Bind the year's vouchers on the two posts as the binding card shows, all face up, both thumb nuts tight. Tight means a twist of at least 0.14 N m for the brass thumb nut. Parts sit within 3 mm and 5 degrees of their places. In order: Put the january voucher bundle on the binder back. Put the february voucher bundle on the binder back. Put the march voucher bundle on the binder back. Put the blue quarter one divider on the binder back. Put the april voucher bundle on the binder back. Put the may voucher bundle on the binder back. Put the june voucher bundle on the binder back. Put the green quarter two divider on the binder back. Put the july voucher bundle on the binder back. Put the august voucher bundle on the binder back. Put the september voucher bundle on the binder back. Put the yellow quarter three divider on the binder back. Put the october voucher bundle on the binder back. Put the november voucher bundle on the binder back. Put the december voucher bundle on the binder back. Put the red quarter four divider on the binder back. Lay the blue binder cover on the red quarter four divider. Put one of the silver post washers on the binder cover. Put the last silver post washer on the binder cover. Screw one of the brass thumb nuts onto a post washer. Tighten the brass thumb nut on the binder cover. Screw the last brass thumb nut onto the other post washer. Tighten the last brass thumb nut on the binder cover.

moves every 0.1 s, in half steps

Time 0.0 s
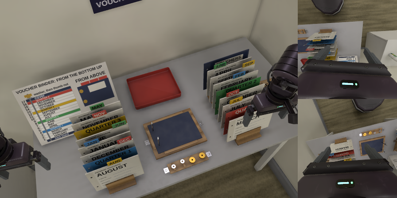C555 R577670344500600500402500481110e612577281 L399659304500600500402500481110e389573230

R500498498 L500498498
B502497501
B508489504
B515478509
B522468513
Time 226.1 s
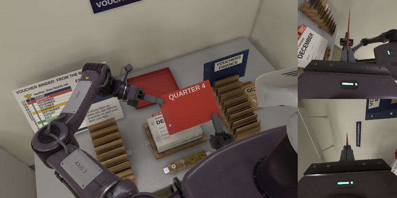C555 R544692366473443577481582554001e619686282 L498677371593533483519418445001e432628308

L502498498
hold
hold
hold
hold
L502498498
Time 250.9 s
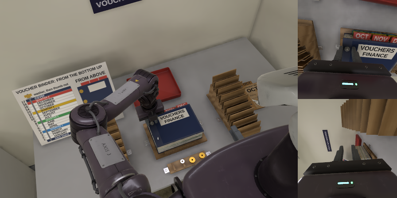C555 R566720363467500594506600502025e643671277 L484731380500600500594500534028e449630323

L500488496
L509480485
L526476466
L545478445
L559486426e485494491
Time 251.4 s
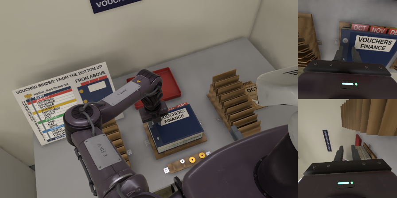C555 R566720363467500594506600502025e643671277 L489727374500600500594500533028e446628321

L569494413
L574496409500500500500
L571506413
L567526418
L558546430500502500500
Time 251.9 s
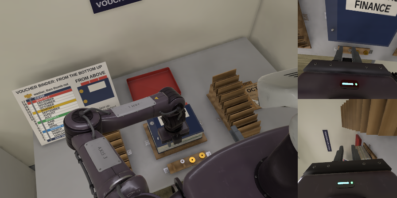C555 R566720363467500594506600502025e643671277 L508728350500600500594500534028e446632321

L544562443
L530558460
L515538479
L505520492
L502508496
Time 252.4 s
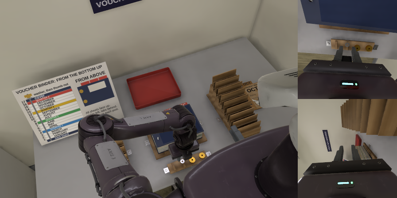C555 R566720363467500594506600502025e643671277 L515741341500600500594500533028e451641321

hold
L498500498
hold
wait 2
L500510498
L498524498
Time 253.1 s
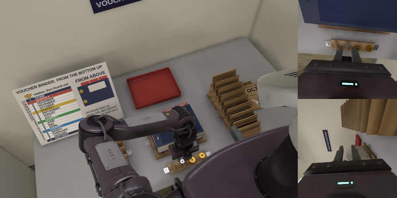C555 R566720363467500594506600502025e643671277 L515742341500600500594500533028e452641321

L498534496
L500536496
L500528496
L500514500
L500504498
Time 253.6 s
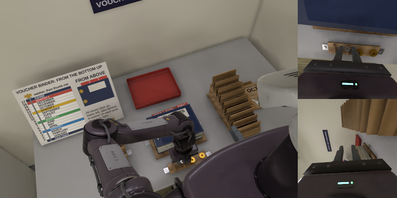C555 R566720363467500594506600502025e643671277 L515750341500600500594500533028e453645320

hold
hold
L500500498500500500472
hold
hold
hold
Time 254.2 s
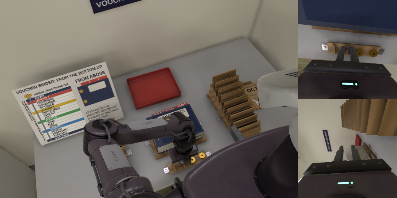C555 R566720363467500594506600502025e643671277 L515750341500600500594500533017e453645320

hold
hold
L498496498
L498490500
L498480500
L492458503
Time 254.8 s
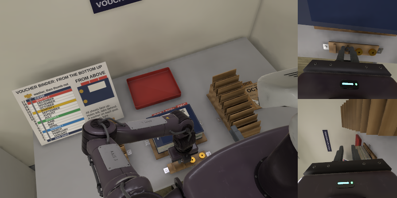C555 R566720363467500594506600502025e643671277 L515747341500600500595500533017e453644321

L485434509e478458503
L473416516e468444500
L463408522
L450424531
L440446540
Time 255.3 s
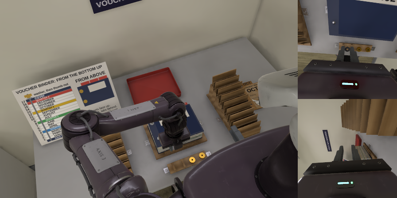C555 R566720363467500594505600502025e643671277 L505726348500600500595500533017e444631319

L433472546
L429492547
L444504538
L465508522
L485506509
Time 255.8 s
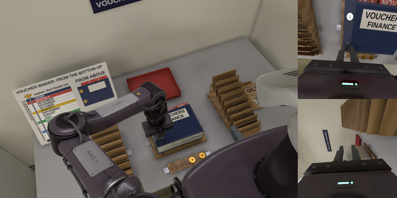C555 R566720363467500594506600502025e643671277 L491725359500600500594500533017e439627316

L496504500
L500502498
hold
L500500498
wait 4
L498502502
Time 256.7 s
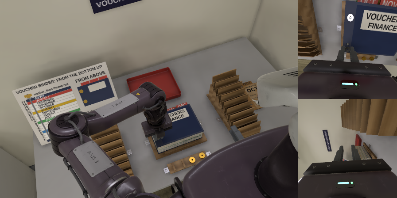C555 R566720363467500594506600502025e643671277 L491726359500600500594500533017e439628316

L498506506
L497512508
L497514508
L498514504
L500510500
